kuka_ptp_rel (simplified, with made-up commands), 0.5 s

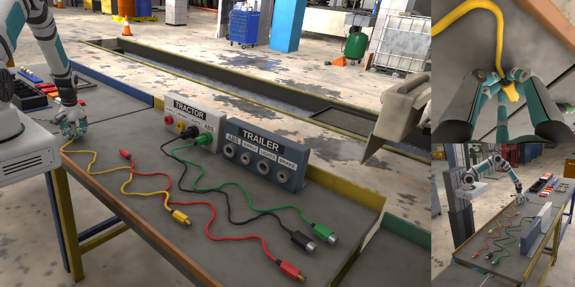R joints -49 56 90 2 26 -18, 451 461 871, 7 10 -99, 41 91 12, 36, tips 0 -19 147, 20 -7 148, 20 25 146, -17 20 150, -12 -4 144. Torso joints 809. Base. Camera -83 -756 1493, 68 57 -46, 67 -74 7

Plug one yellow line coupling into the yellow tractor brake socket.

PTP_REL {A1 0.03, A2 -1.62, A3 0.75, A4 -0.04, A5 0.86, A6 0.03}
GRIP(13.8)
SET_thumb({thumb_x 0.0, thumb_y 15.8, thumb_z -11.0})
SET_index({index_x -20.1, index_y 5.8, index_z -19.0})
SET_middle({middle_x -12.9, middle_y -17.5, middle_z -16.7})
SET_ring({ring_x 12.3, ring_y -16.3, ring_z -18.9})
SET_little({little_x 17.9, little_y 6.3, little_z -15.9})
